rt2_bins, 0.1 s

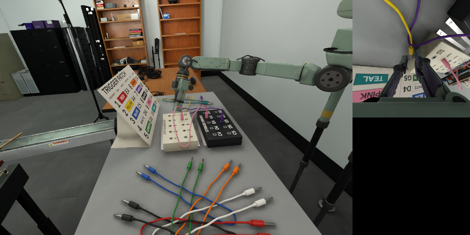R 911 32 56, 13 50 -85, -72 64 27, 17. Base. Camera 712 815 447, 22 -84 -49, -97 -22 -6

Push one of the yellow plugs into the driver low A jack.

0 127 129 123 129 128 125 218 128 128 128
